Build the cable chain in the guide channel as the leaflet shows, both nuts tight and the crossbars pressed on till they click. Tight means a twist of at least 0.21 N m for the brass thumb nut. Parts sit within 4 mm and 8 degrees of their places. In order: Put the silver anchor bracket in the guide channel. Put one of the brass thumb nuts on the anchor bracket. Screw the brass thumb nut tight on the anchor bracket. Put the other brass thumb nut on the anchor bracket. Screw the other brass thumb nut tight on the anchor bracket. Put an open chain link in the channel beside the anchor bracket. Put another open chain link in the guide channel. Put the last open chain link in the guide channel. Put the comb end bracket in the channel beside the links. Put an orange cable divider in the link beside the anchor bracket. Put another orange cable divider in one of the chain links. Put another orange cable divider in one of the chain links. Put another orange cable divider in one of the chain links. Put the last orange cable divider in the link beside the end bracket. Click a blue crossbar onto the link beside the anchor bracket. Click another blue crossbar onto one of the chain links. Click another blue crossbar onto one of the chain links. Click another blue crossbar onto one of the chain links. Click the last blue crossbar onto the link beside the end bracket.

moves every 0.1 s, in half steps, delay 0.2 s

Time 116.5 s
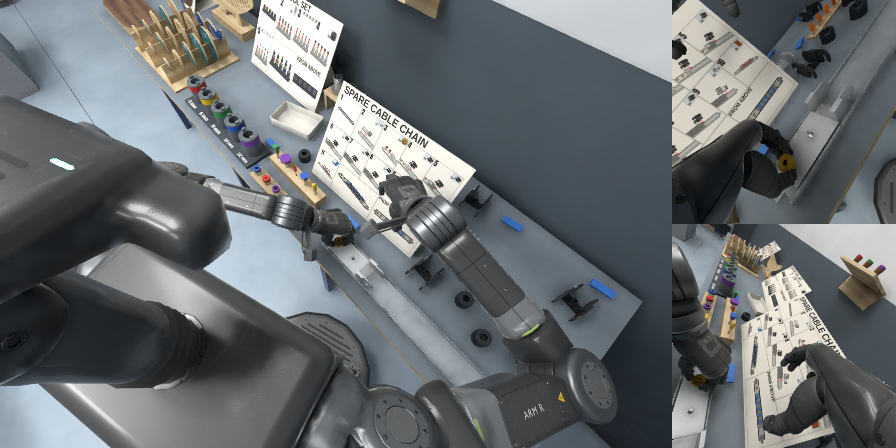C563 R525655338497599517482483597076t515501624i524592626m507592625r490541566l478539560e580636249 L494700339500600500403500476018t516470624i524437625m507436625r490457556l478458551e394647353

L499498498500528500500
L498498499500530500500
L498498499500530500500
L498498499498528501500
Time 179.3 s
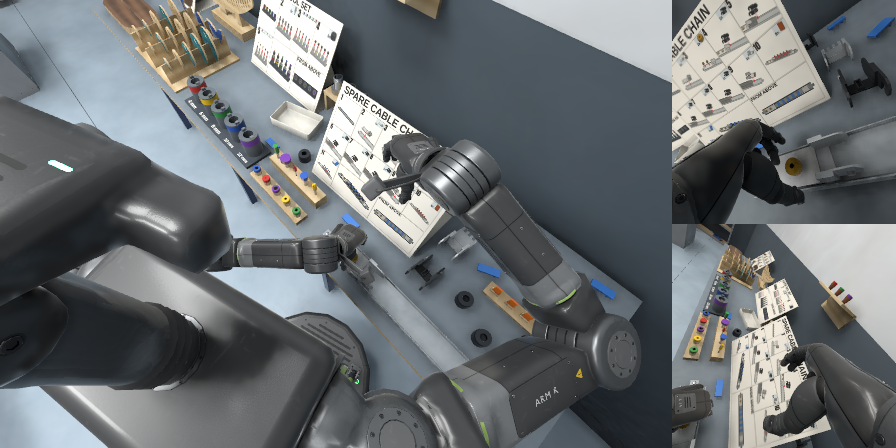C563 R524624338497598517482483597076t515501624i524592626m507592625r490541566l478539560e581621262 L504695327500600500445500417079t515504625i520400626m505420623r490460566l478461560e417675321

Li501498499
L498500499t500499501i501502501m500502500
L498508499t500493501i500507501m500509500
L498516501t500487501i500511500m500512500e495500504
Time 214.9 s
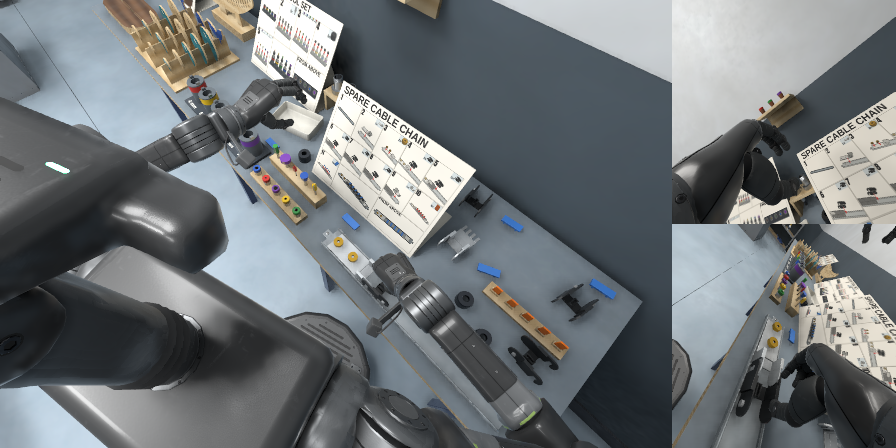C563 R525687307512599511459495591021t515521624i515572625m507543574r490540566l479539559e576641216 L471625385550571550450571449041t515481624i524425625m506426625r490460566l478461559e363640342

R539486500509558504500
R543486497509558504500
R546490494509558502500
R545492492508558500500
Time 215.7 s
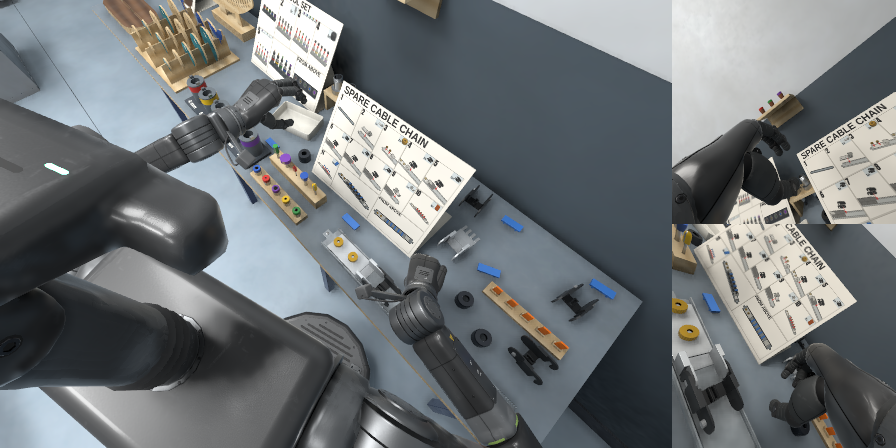C563 R543681305517598511542483589021t515522624i515572625m507543574r490540566l478539560e568652212 L471625385550571550450571449041t515481624i524425625m506426625r490460566l478461559e363640342

R558498476504560499500
R557500474502558499500
R558500470502558499500
R561502467500558500500
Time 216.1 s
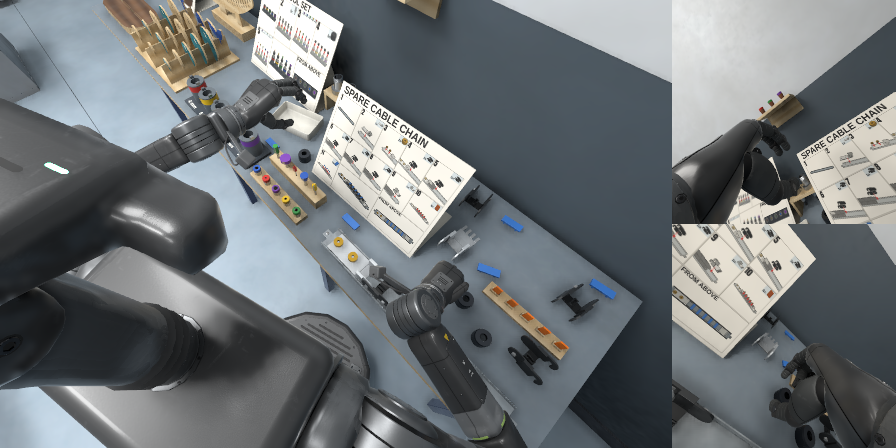C563 R555680300521598507575479563021t515522624i515572625m507543574r490540566l478539560e563657213 L471625385550571550450571450041t515481624i524425625m506426625r490460566l478461559e363640342

R565502464501560502500e491512511
R566504461501558504500e488514508
R567504463501556504500e434556510
R569506458502556506500e380590525
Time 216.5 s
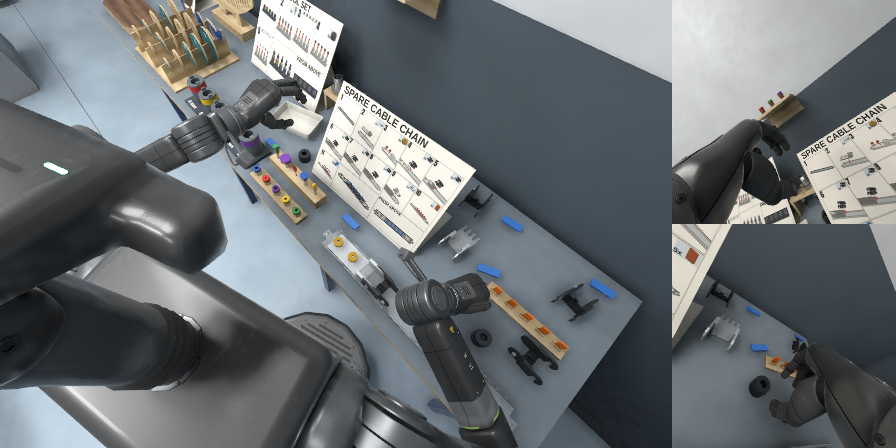C563 R566681293521598500593480531021t515522624i515572625m507543574r490540566l478539560e561659214 L471625385550571550450571449041t515481624i524425625m506426625r490460566l478461559e363640342

R569510450500558508500e374584539
R572514445502558508500e402556552
R574516444504558507500e430538561
R574518444505558509500e449526570
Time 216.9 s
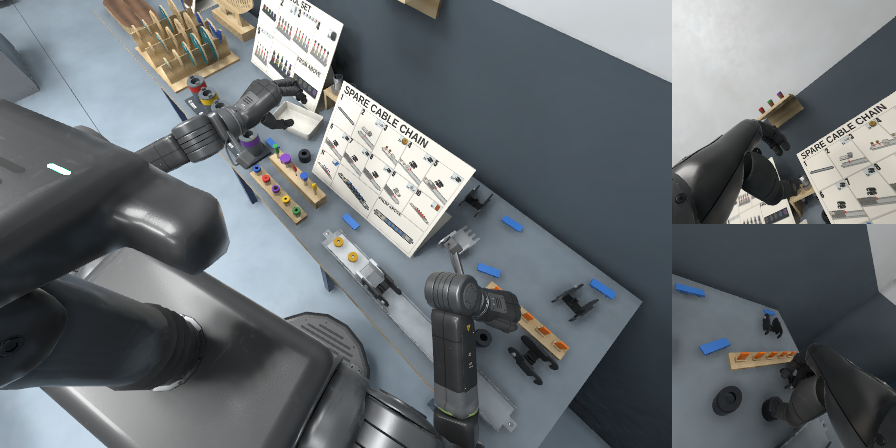C563 R581682284515599495598484490021t515522624i515572625m507543574r490540566l478539560e542673219 L471625385550571550450571449041t515481624i524425625m506426625r490460566l478461559e363640342

R574520444507558511500e462516579
R570522445507556509500e489502565
R563526450506554507500
R555528458507552504500
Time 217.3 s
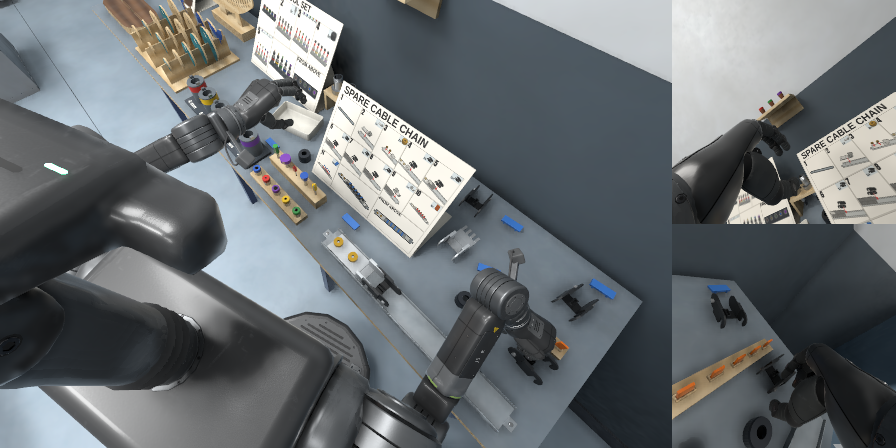C563 R597686271504600496583495445021t515522624i515572625m507543574r490540566l478539560e530679236 L471625385550571550450571450041t515481624i524425625m506426625r490460566l478461559e363640342

R538524471507542502500
R520516484504528499500
R507506496500514500500
hold
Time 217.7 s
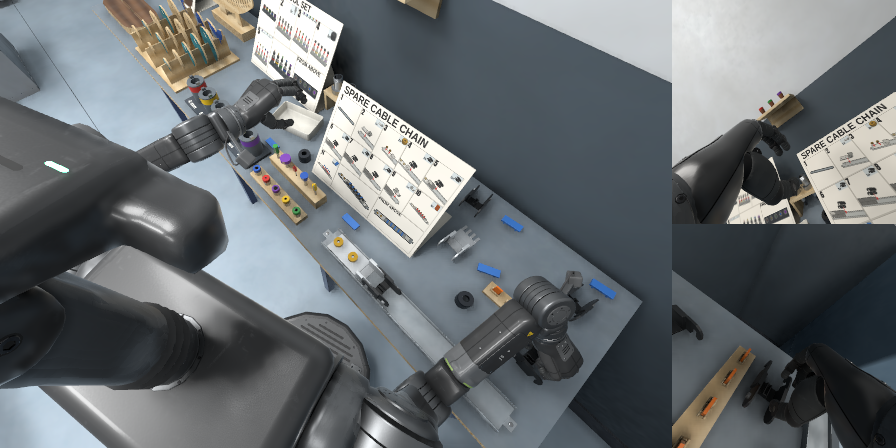C563 R607692263499600500560500420021t515522624i515572625m507543574r490540566l478539560e533677242 L471625385550571550450571449041t515481624i524425625m506426625r490460566l478461559e363640342

hold
hold
hold
R500510500500502500500
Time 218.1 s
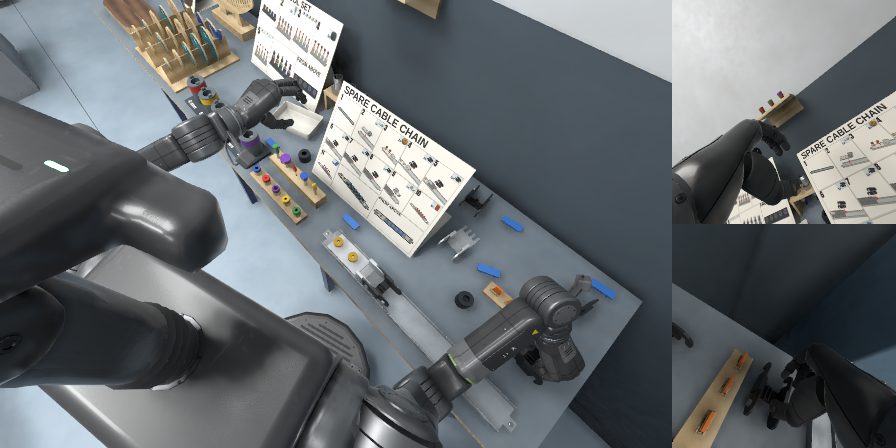C563 R607692263499600500557500418021t515522624i515572625m507543574r490540566l478539560e534677243 L471625385550571550450571449041t515481624i524425625m506426625r490460566l478461559e363640342

R498524501
R498534501500502500500
R498536501
R498532501
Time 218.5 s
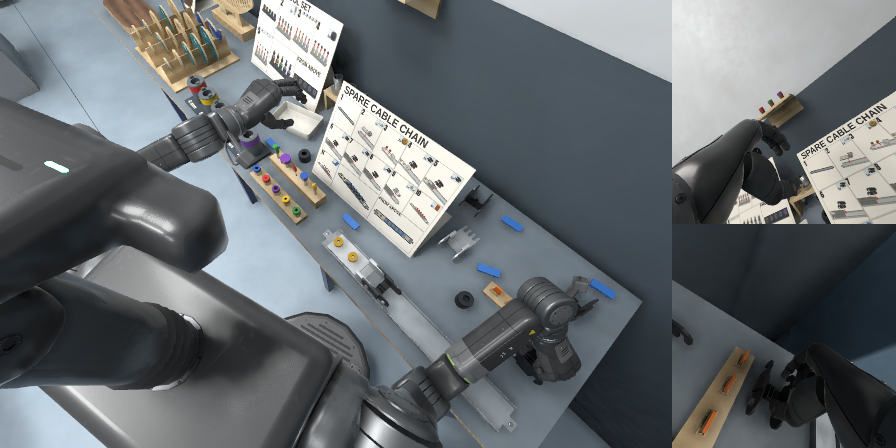C563 R607697263499600500556500417021t515522624i515572625m507543574r490540566l478539560e532678243 L471625385550571550450571449041t515481624i524425625m506426625r490460566l478461559e363640342

R499528498
R500520500
R500512500
hold
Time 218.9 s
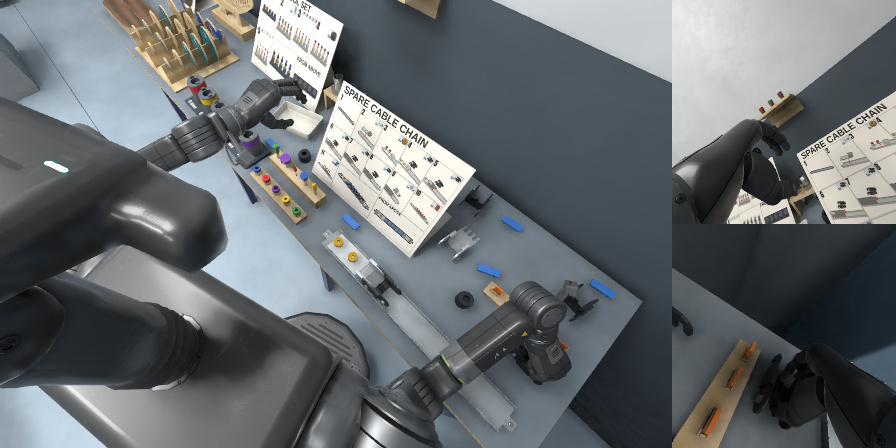C563 R607703263499600500556500417021t515522624i515572625m507543574r490540566l478539560e530679242 L471625385550571550450571449041t515481624i524425625m506426625r490460566l478461559e363640342

hold
Rt500503500i500498500
Rt500505500i500496500
hold
Rt500505500i500496500
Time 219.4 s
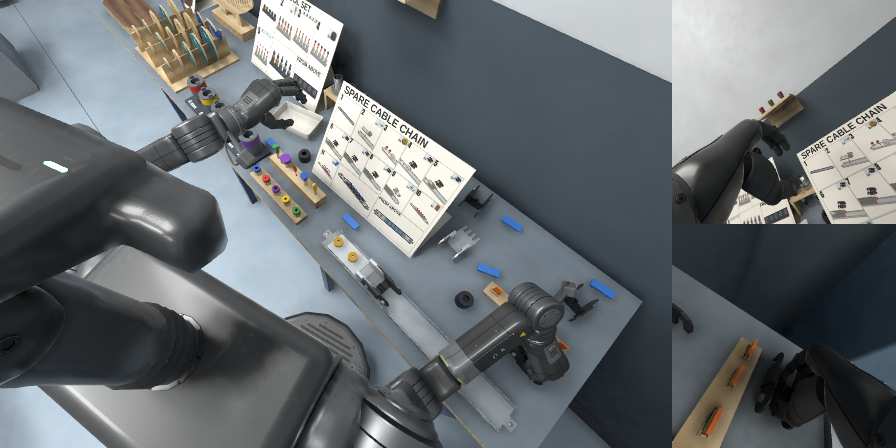C563 R607703263500600500556500417018t515524624i515571625m507543574r490540566l478539560e530679242 L471625385550571550450571449041t515481624i524425625m506426625r490460566l478461559e363640342

Rt500504500i500496500
Rt500504500i500495500
Rt500504500i500495500
Rt500504500i500497500
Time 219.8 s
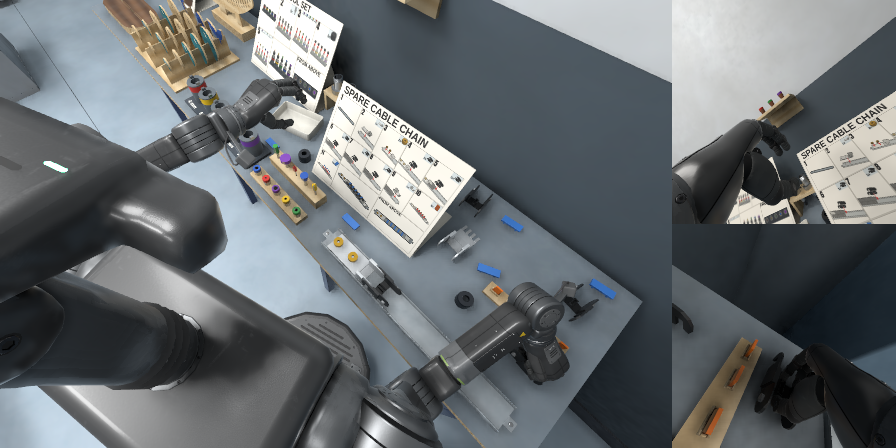C563 R607703263500600500556500417011t515529624i515566625m507543574r490540566l478539560e530679242 L471625385550571550450571449041t515481624i524425625m506426625r490460566l478461559e363640342

Rt500506498i501494498
Rt502517494i503483494m500500498r500500498l501501498
Rt503526489i505473489m500500497r500500497
Rt503528489i505472489m500500497r500500497l501501497
Ri502472488m500500497r500500497
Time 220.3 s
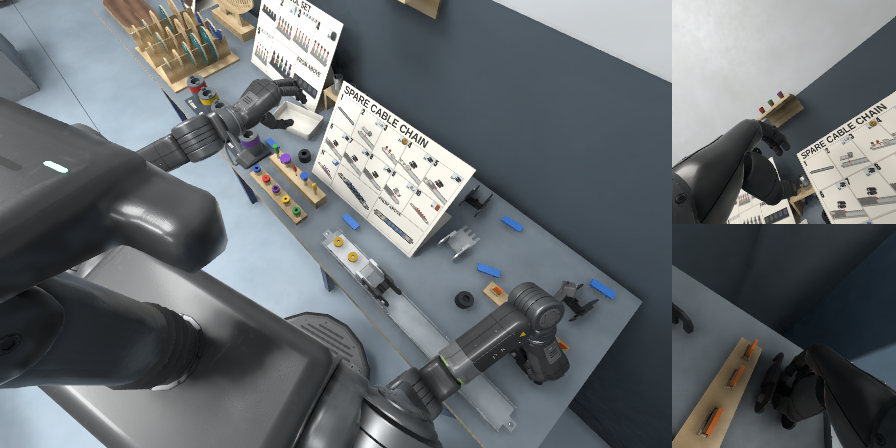C563 R607703263500600500556500417008t515531624i516564625m507543573r490540565l479539558e530679242 L471625385550571550450571449041t515481624i524425625m506426625r490460566l478461559e363640342

Rm500500497r500500497l500500498
R500498500t505527489i505473489m500500497r500500497l500500498
R500488500m500500497r500500497l500500498
R500474500502498499500
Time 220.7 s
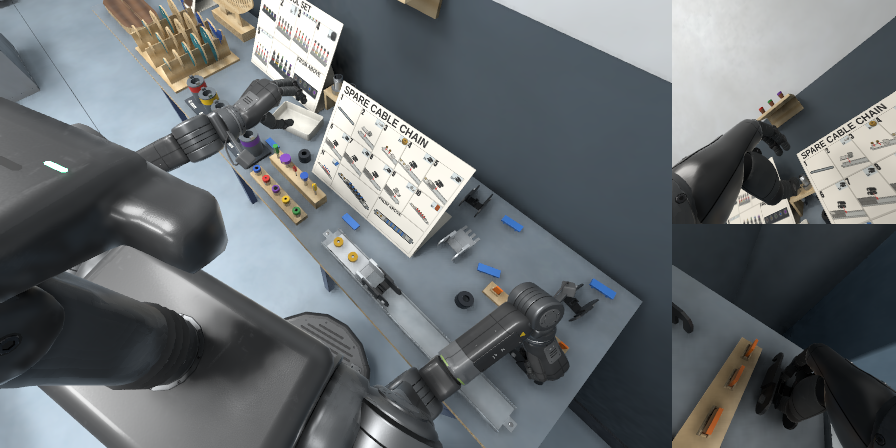C563 R607703263500600500556500417007t514531624i515564625m507543569r490540561l479540555e530679242 L471625385550571550450571449041t515481624i524425625m506426625r490460566l478461559e363640342

R500456500502486499500m500500497r500501497l500501498e513498486
R497446503500472500500e513500473
R491448507500458500500e509500464
R487456512501448502500m500501498r500501499l500501498
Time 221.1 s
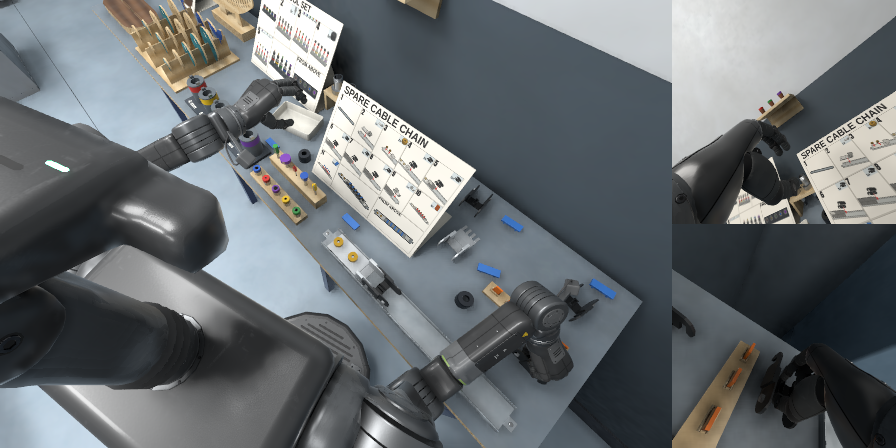C563 R606697263500600500561500421007t515532624i516564625m507543565r490541558l478541553e532678240 L471625386550571550450571449041t515481624i524425625m506426625r490460566l478461559e363640342

R483462515503442503500
R481466520503440503500
R479468520503442503500t504527489m500501499r499501499
R477472523501442504500
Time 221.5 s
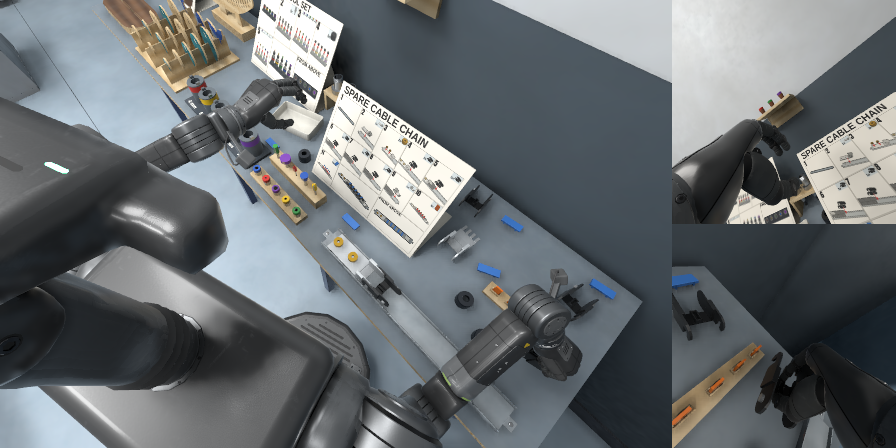C563 R603688266498600501586502450007t515532624i516564625m507544563r490542556l478542551e532679232 L471625385550571550450571449041t515481624i524425625m506426625r490460566l478461559e363640342

R475476523501442504500
R474478526501442504500e509494464
R472480526501442504500e511494466
R470484527501442504500e510492468
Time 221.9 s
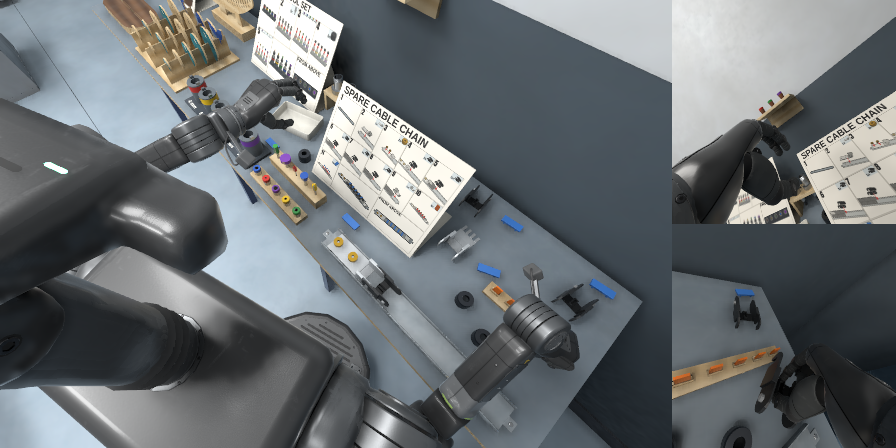C563 R598683271495600500599505490008t516532624i516564625m507545563r490542556l478542551e533678225 L471625385550571550450571449041t515481624i524425625m506426625r490460566l478461559e363640342

R466486528501442504500
R464488528501442502500
R460490528501442502500
R460492528501442502500
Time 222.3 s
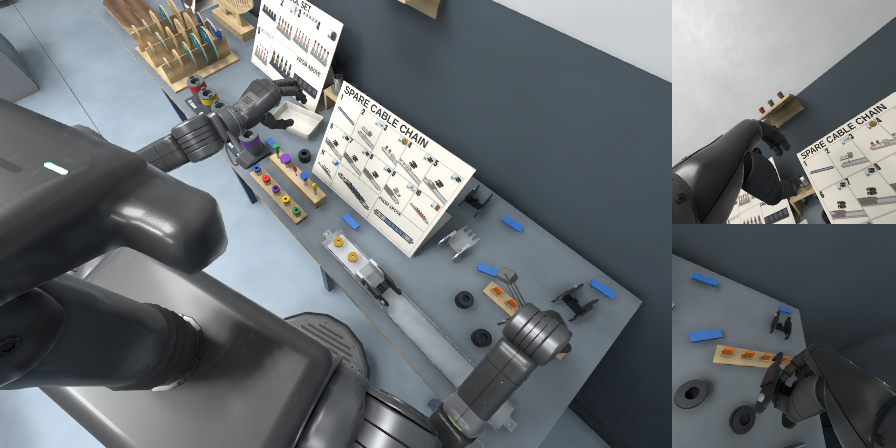C563 R591680277494600498594507532008t516532624i516564625m507545562r490542556l478542551e534676219 L471625385550571550450571450041t515481624i524425625m506426625r490460566l478461559e363640342

R455494527501442502500
R454496527500442500500
R449498526500440500500
R445500526502442499500
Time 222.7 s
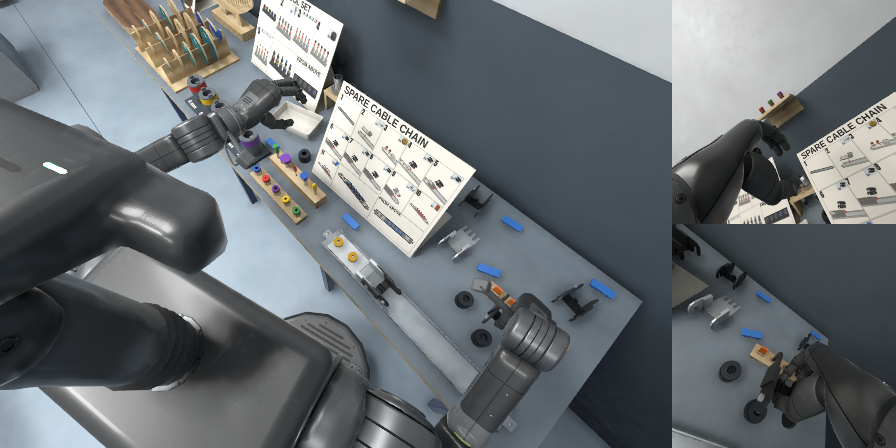C563 R582678283495600495573507568008t516532624i516564625m507545562r490542556l478542551e536674214 L471625385550571550450571449041t515481624i524425625m506426625r490460566l478461559e363640342

R440502525502442501500
R438504523502442501500
R435504522502442501500
R431506521504442501500
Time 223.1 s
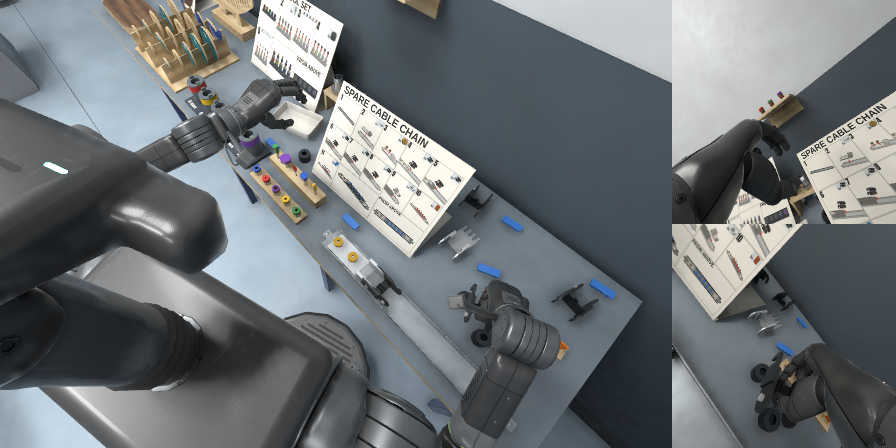C563 R570679288498600494537507593008t516532624i516564625m507545562r490542556l478542551e538673210 L471625385550571550450571449041t515481624i524425625m506426625r490460566l478461559e363640342

R429508520504442501500e498500494
R424512517504442501500
R421514515504442501500
R420516512504442501500t505527489r500501500
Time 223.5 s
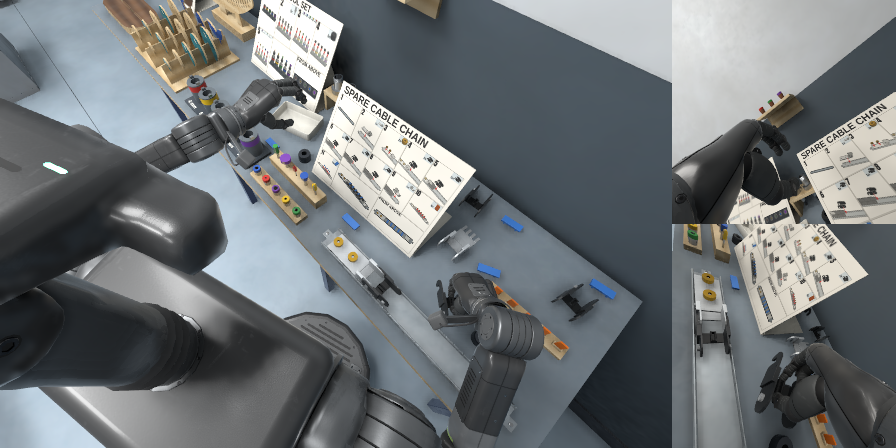C563 R556680292501600496495504600008t516532624i516564625m507545562r490542556l478542551e538672209 L471625385550571550450571450041t515481624i524425625m506426625r490460566l478461559e363640342

R422520509505442503500
R427524506503444503500e502502506
R447530502503452503500
R467534501501462502500
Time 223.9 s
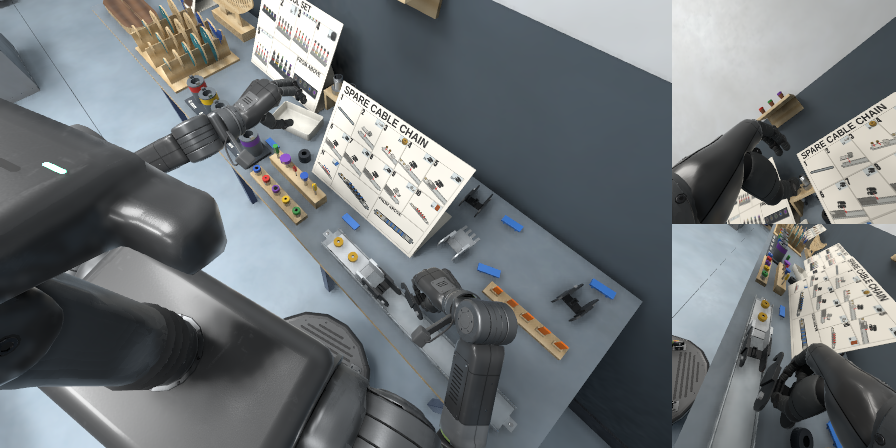C563 R539684295501600499454501589008t518531624i516564625m507545562r490543556l478542551e540671209 L471625385550571550450571449041t515481624i524425625m506426625r490460566l478461559e363640342

R484530500501476502500
R496522501t501527489i504473488
hold
hold
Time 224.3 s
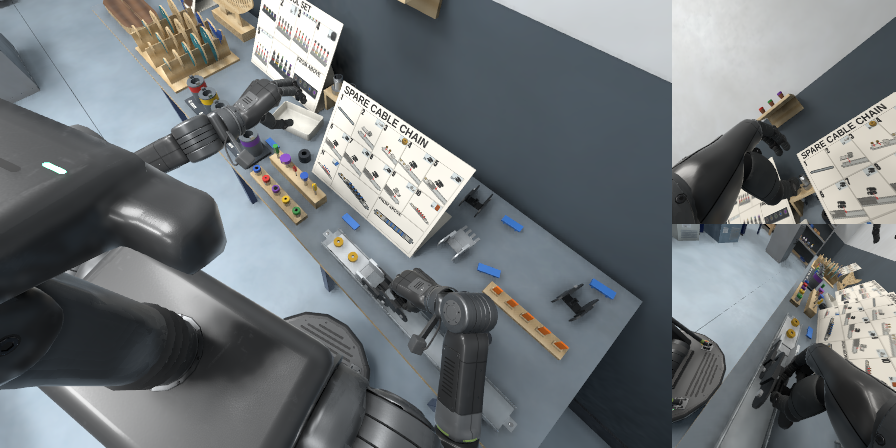C563 R532691295500600500435500576008t519532624i516564625m507545562r490543556l478542551e540671208 L471625385550571550450571449041t515481624i524425625m506426625r490460566l478461559e363640342

hold
hold
hold
R502502499502498499500
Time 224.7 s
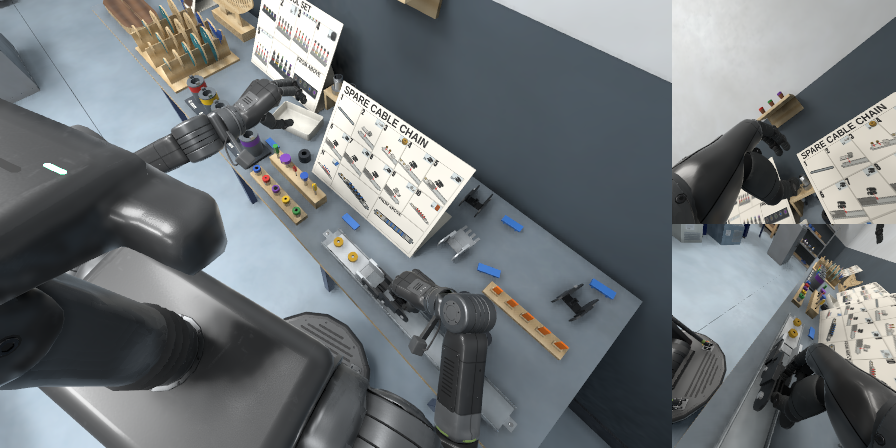C563 R532692295500600500435500576008t517531624i517564625m507545562r490543556l478542551e540671208 L471625385550571550450571450041t515481624i524425625m506426625r490460566l478461559e363640342

R502506499504492499500
R502508499504492499500
R502510499503494497500
R502510499
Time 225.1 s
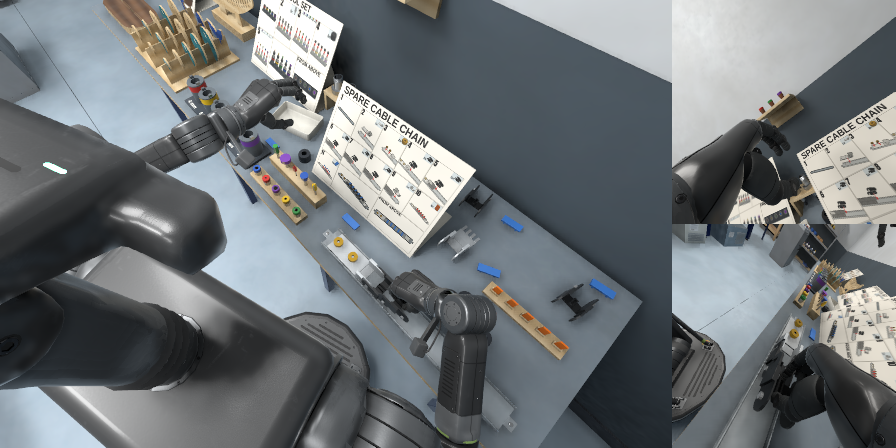C563 R532693295500600502432499574008t517531624i517564625m507545562r490543556l478542551e540671208 L471625385550571550450571449041t515481624i524425625m506426625r490460566l478461559e363640342

R502510501
R501510502
R500512500
R500512500
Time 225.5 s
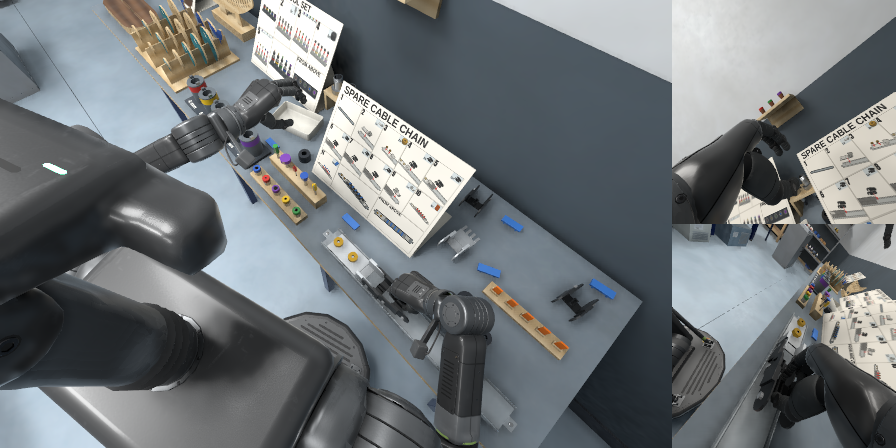C563 R533695295502600503431499572008t517531624i517564625m507545562r490543556l478542551e539671207 L471625385550571550450571449041t515481624i524425625m506426625r490460566l478461559e363640342

R500510500
R500510500
R502510499
R502512499
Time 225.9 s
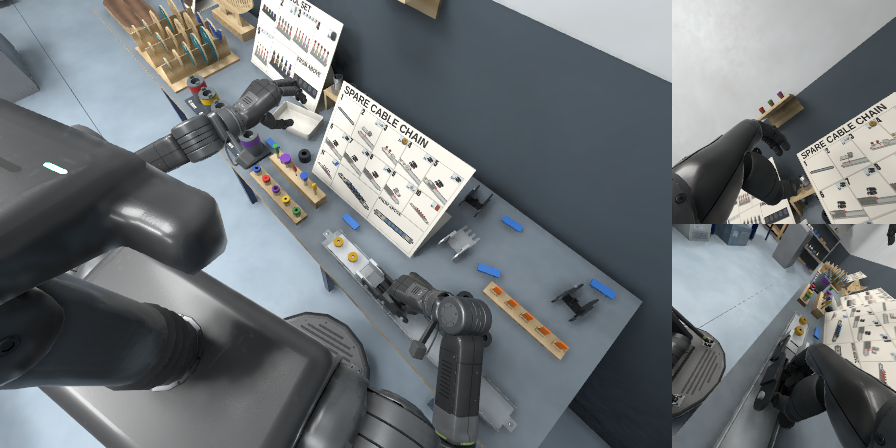C563 R533697295502600503431499572008t517531624i517564625m507545562r490543556l478542551e539671206 L471625385550571550450571449041t515481624i524425625m506426625r490460566l478461559e363640342

R500510500
R500510500
R500510500
R500512500e490504501
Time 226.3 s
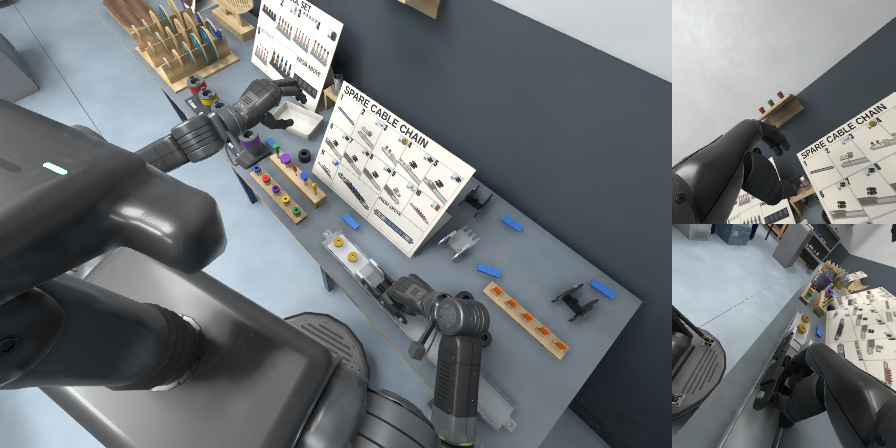C563 R533700295502600503431499572008t517531624i517564625m507545562r490543556l478542551e538671205 L471625385550571550450571449041t515481624i524425625m506426625r490460566l478461559e363640342

R500512500
R500510500
R500498500
hold
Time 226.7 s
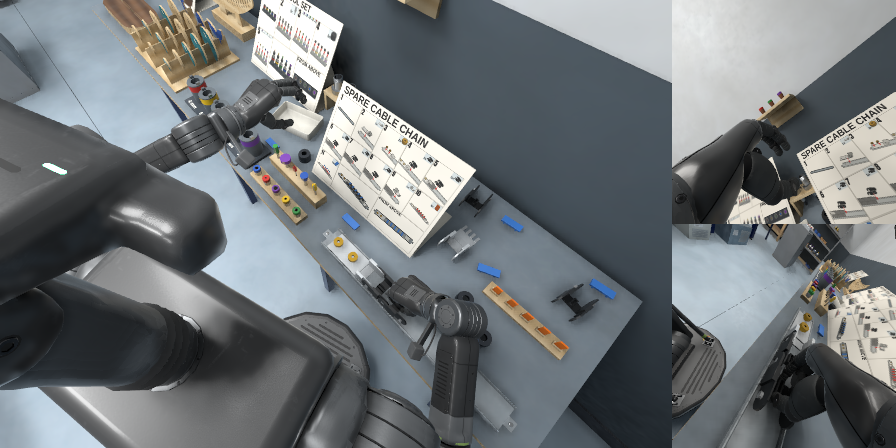C563 R533702295502600503431499573008t517531624i517564625m507545562r490543556l478542551e536672205 L471625385550571550450571450041t515481624i524425625m506426625r490460566l478461559e363640342

hold
hold
hold
hold
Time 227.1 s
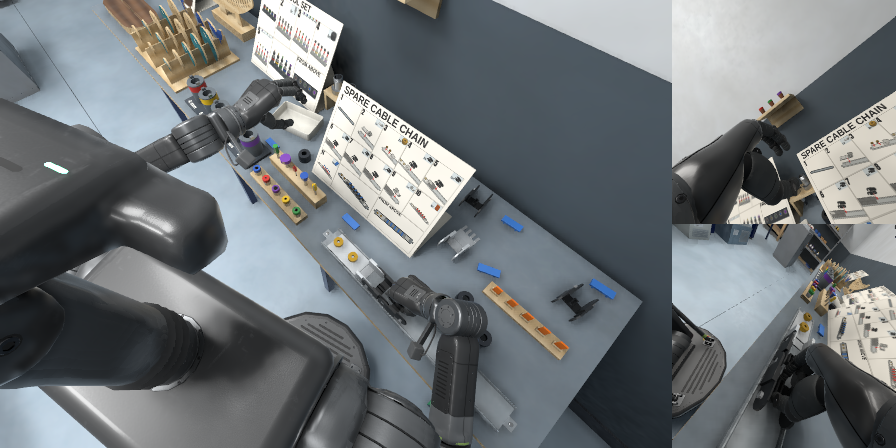C563 R532702295502600503431499573008t517531624i517564625m507545562r490543556l478542551e536672205 L471625385550571550450571449041t515481624i524425625m506426625r490460566l478461559e363640342

Rt500520493i502479492
Rt500507498i500493498
R502500499t500499500i501500500
Ri501501500
Rt501499500i501501500
Rt500498500i500502500
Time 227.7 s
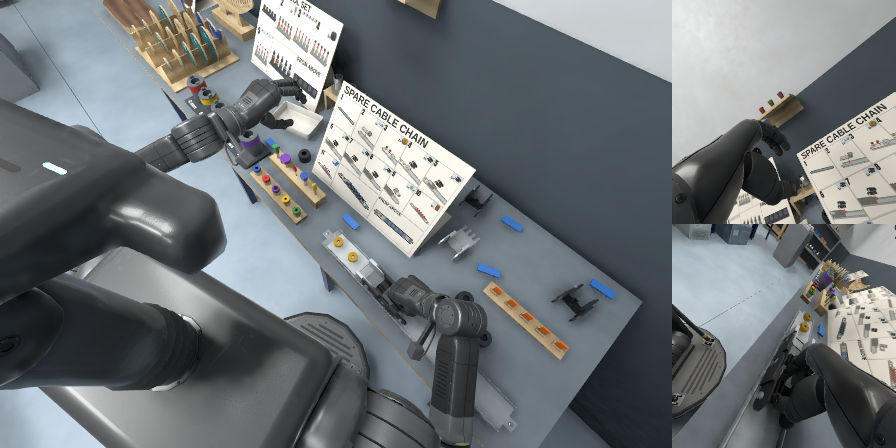C563 R532702295502600503431499572010t517530624i516566625m507545562r490543556l478542551e536672205 L471625385550571550450571449041t515481624i524425625m506426625r490460566l478461559e363640342

Rt500492500i500505500m500499502r500499501l500499501
Rt498491500i499507500m500499506r500499502
Rt498491500r500498506l501498505
Rt498494500m500500506r500499504l501499504
R501498502t498496500m500500506r500499507l501499506
